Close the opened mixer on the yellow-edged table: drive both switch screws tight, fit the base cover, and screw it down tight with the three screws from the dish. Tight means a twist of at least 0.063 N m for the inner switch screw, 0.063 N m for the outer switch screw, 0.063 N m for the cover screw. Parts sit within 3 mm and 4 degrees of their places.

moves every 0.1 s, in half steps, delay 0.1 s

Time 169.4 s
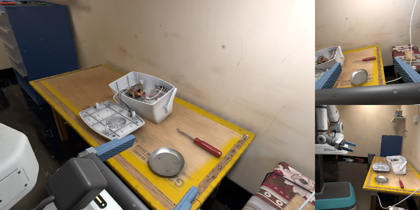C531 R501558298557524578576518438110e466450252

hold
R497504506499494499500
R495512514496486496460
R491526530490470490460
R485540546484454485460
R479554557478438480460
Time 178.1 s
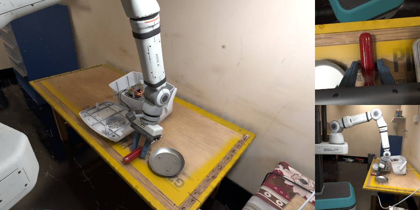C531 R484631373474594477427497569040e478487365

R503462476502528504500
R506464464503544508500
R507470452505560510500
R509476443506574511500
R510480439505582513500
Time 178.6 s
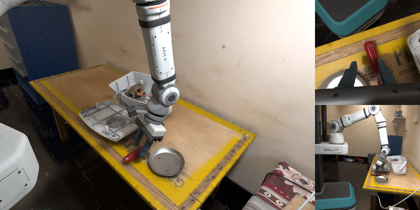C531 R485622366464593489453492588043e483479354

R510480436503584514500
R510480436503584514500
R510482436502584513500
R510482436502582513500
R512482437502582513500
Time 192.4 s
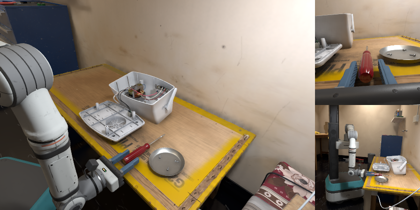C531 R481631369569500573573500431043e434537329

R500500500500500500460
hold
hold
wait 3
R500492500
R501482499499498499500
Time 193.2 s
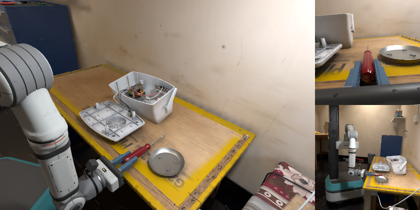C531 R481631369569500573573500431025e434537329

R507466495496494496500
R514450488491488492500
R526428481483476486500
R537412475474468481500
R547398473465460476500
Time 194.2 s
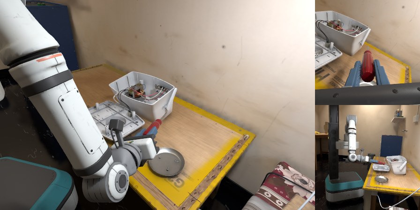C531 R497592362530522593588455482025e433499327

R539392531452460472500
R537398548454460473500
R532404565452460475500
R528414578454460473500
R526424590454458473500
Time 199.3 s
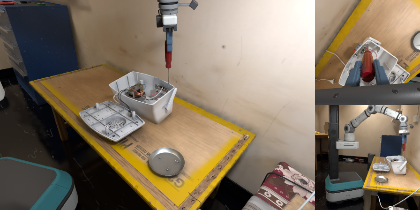C531 R511552436509599511504511401025e422464397

R500504500
hold
hold
hold
R499500501
R497504503
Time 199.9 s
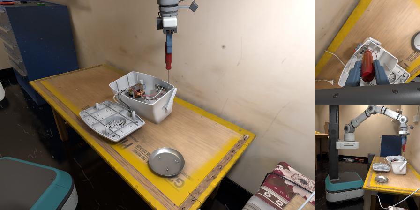C531 R511554436509599511504511401025e423465397

R499508501
R501510501
R501508501
hold
hold
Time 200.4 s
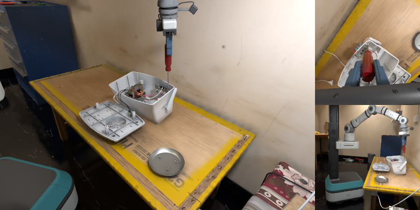C531 R511556436509599511503511401025e423466398

R500500500
hold
R500502500
R501504501
R501506501
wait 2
R501504501
R501502501
R503500503
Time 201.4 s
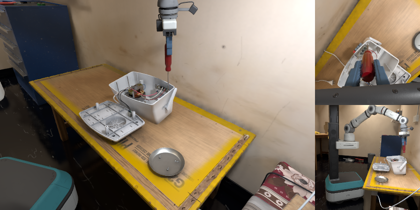C531 R511556436509599511504510401025e423466398

hold
R503502503
R501504501
hold
R500506500
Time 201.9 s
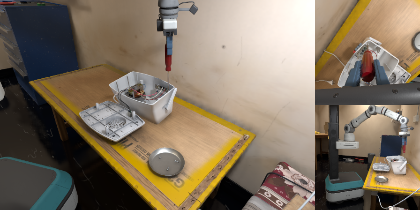C531 R511556436509599510504510401025e424467398

hold
hold
hold
hold
R501508501503506500500
R501508499506548505500
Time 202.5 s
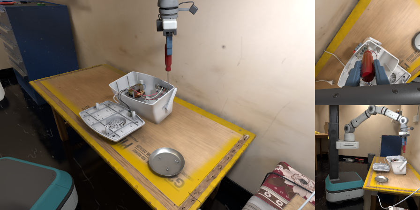C531 R511556436509599511503510401025e423466398

R500508497510592510500
R498508496512614511500
R497508497512618511500
R497508497510618512500
R496508499512618514500
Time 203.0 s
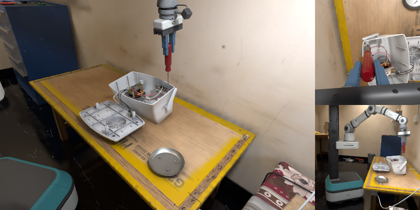C531 R510556435509599510426514435025e423466397

R496508499513620512500
R494508500512620511500
R494508503510618512500
R496508504512618514500
R496508504512620514500
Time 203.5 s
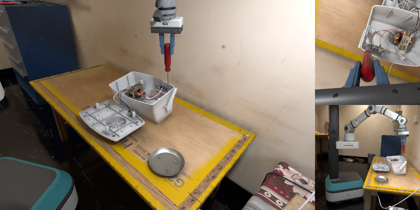C531 R509556435509599510407505536025e422464397

R496508504512612511500
R499508504507570507500
R500508503504528504500
R501508501501506501500
hold
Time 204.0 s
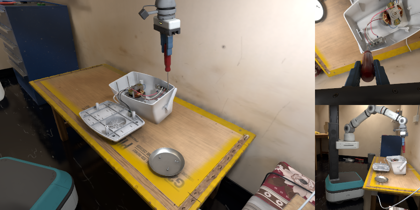C531 R508556435508599510447496585025e422464398

R501508501501508501500
R500506503506548505500
R499506504510594510500
R499506507512616511500
R502506507510620512500
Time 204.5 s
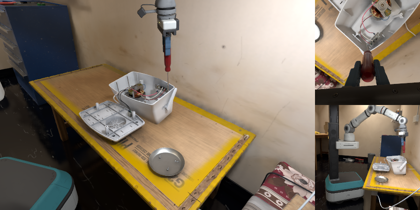C531 R508556436508599510490491599025e422464398

R503506506512620514500
R503506506513620512500
R504506504513620512500
R504506504512622514500
R506506503512622514500
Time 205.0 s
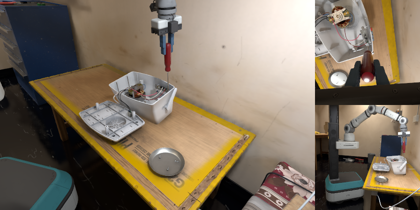C531 R509556437508599511584488553025e423465398

R506506503513620512500
R504506501513620512500
R506506500512620514500
R504506498512622514500
R504506498512614511500
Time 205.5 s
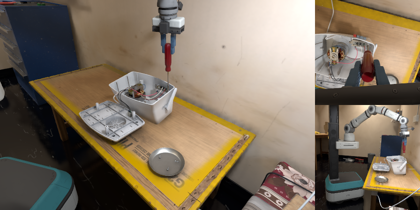C531 R511556437508599511586499449025e423467398

R501502499507572507500
R500498500503520503500
R499496501498458496500
R496496502493410490500
R494498503491390489500
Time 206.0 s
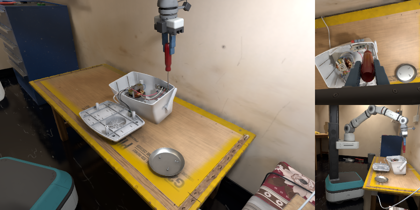C531 R511556437509599512574501433025e423466398

R494500503490386488500
R494500500490384488500
R494498500490384488500
R496498499491384489500
R494500497490384488500
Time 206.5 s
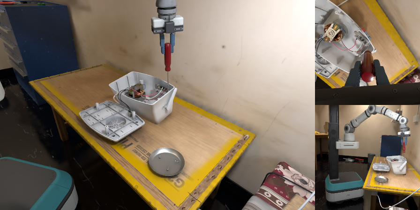C531 R509556437508599511594489532025e422465398

R496500496490386488500
R496500496490386488500
R498500496490384488500
R500500494490384488500
R500500494488384486500
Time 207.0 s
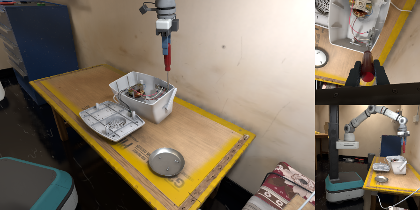C531 R508556436508599511516488598025e422464398

R500500494488384486500
R501500496490384488500
R503500494488384489500
R504500496490384488500
R506500497490384488500
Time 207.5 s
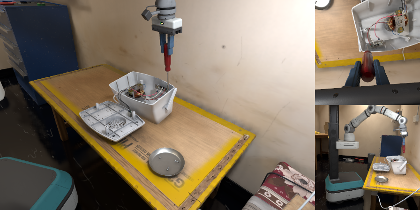C531 R509556435508599510421500561025e422464397

R506498497490386488500
R506498500488386486500
R504498501490384485500
R504498501490384488500
R506498503490384488500
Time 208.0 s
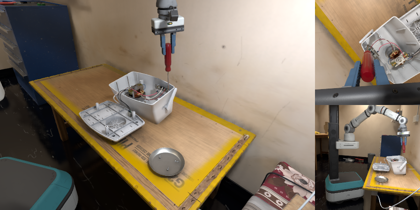C531 R510556435509599510409513461025e422465397

R504498504490384488500
R502498504490384488500
R502498504491390489500
R502498504493414490500
R500500503495444493500
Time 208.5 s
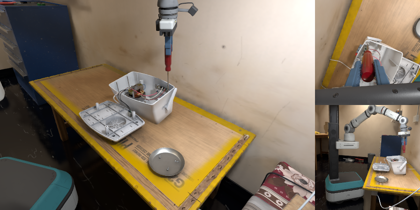C531 R511556436509599511488512401025e423466398

R500504503498472496500
R501508501500490500500
R501510501
hold
hold
R500506500
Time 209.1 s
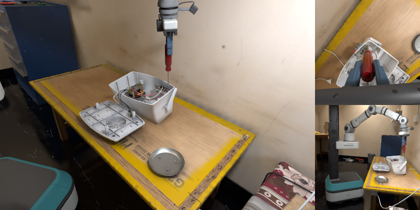C531 R511556436509599511507511401025e423466398

R500502500
R501500501
R503502500
R503502500
R501504501
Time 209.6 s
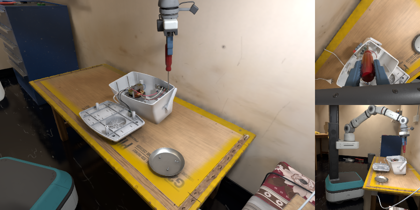C531 R511556436508599512507511401025e424467398

R499504501
R497504500
hold
hold
hold
R497504500
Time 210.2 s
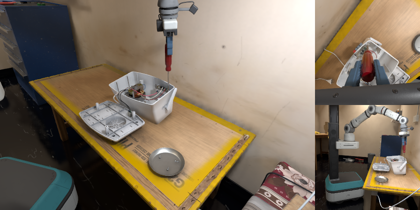C531 R511556436509599512507511401025e423466398

R497502500
R496502502
R496502502
hold
R500504500
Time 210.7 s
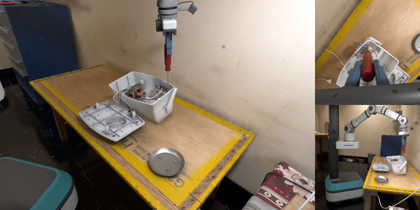C531 R510556436509599512507511401025e423466398

R501504499
R503504500
hold
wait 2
R501502499
hold
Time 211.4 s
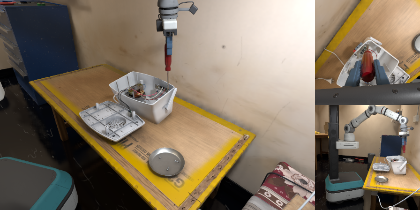C531 R511556436509599512507511401025e423466398

R501502496
hold
hold
R501504499
R501504501
R500504503
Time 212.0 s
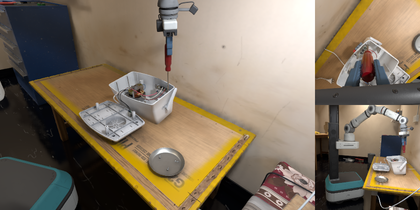C531 R511556436509599512507512401025e423466397

hold
hold
hold
R501502501
R500500503
hold
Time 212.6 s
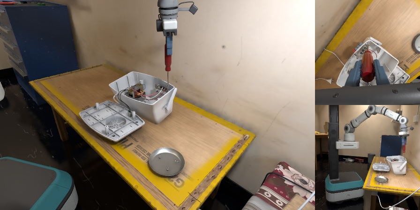C531 R511556436509599512507511401025e423466398

R499502504
R502502504
R500504503
R500504500
R500504497
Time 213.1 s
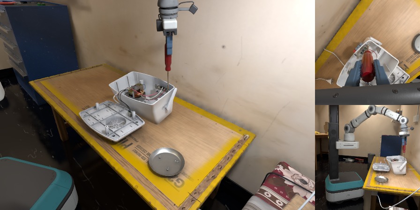C531 R511556437509599511507510401025e423466398

hold
R501504499
hold
hold
R500506500
R500508500500508500500
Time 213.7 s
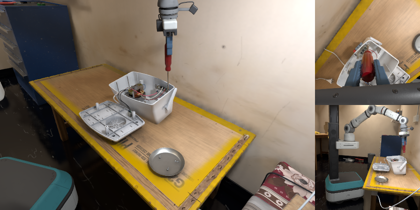C531 R511556436509599512507511401025e423466398

R501508499504548504500
R501510496507594510500
R500510494510616512500
R498510496510620512500
R497510497509620514500
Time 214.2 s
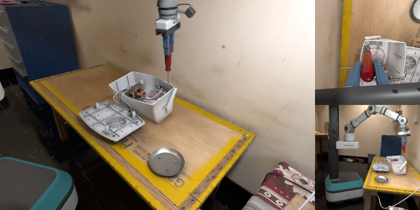C531 R511556435510599512443515419025e423466397

R496510499509620514500
R494510497512620514500
R494510497512620514500
R494510500510620515500
R494510503510620515500
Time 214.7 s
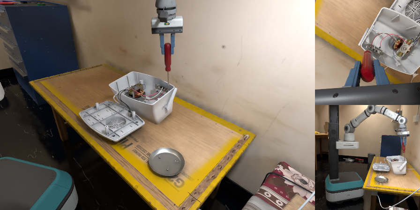C531 R509556435510599511401508515025e422464397

R496510504509620514500
R496510504510620515500
R497510506510620515500
R497510506512614514500
R499510504507586510500
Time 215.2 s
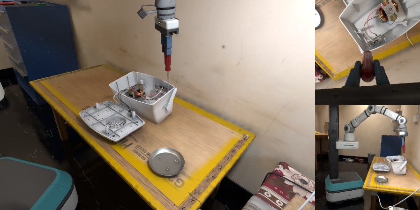C531 R508556436509599510468493595025e422464398

R500510503506558508500
R500510503505544507500
R500510503503540506500
R500510503503540506500
R500510503505544507500
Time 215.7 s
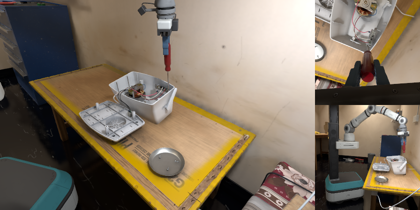C531 R508556437509599510519488598025e422464398

R502510504507572510500
R502510504510602512500
R504510504512616514500
R504510504512614514500
R503510503509588511500
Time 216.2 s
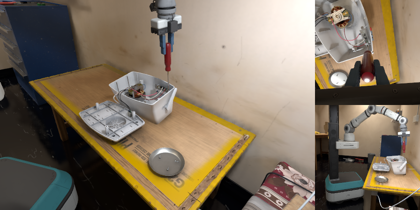C531 R509556437509599511584487553025e422465398

R501510501507558507500
R501510501506542505500
R503510503506540505500
R503510503506540505500
R503510503507544507500
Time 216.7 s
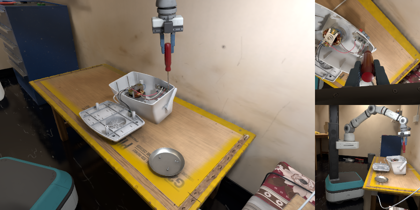C531 R510556437509599511599490504025e423466399

R504510501509572508500
R504510501510596512500
R503510500509584511500
R501510501507558507500
R500510500506544505500
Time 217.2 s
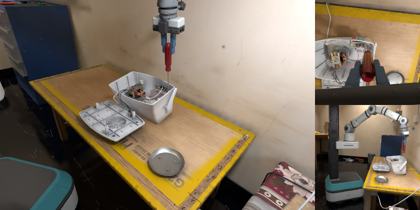C531 R510556437509599511582499443025e423466398

R501510501506540505500
R501510501506540505500
R501508501506536505500
R500504500504522504500
R499498501503502500500
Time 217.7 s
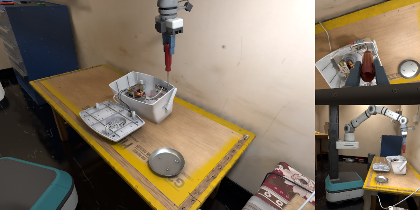C531 R511556437509599511557504418025e423466398

R497498503498454496500
R497496503493410490500
R496498502490388488500
R494498503490384488500
R496498502490384488500
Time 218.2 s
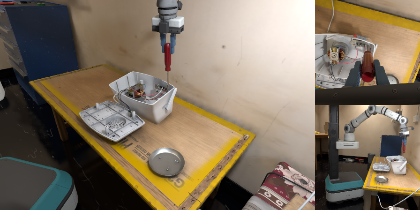C531 R510556437509599512595495469025e423466398

R494498500490386488500
R494500497490386488500
R494500497490384488500
R496500496488384489500
R496498496490384488500
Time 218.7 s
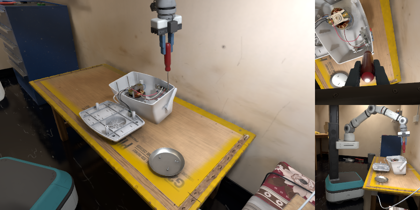C531 R509556437508599511572486568025e422465398

R498500496490384488500
R500500494490384488500
R500500494490384488500
R500500494490390488500
R501500496493416490500
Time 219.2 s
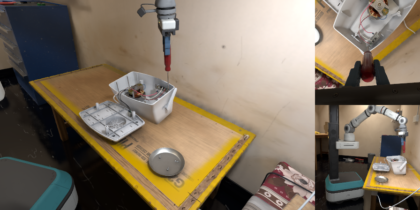C531 R508556436508599511474492596025e422464398

R501500499494444495500
R500500497496460496500
R500498497496462496500
R501498499497462494500
R501500499497456494500
